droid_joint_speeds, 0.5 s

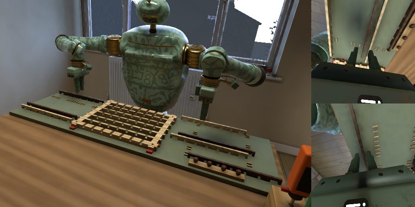R joints 95 77 -79 139 -127 112 -65, 379 -299 851, 0 1 -100, 100 0 0, 22. L joints 87 69 -58 112 140 -135 1, 479 365 905, 0 0 -100, 100 0 0, 30. Torso joints 186. Base. Camera 1196 416 1231, -87 -30 -39, -36 93 8

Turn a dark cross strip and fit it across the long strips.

[-0.07, 0.09, -0.03, -0.02, -0.03, -0.10, -0.05, 0.80, 0.00, 0.00, 0.00, 0.00, 0.00, 0.00, 0.00, 0.72, 0.000, 0.000, 0.000, 0.000]
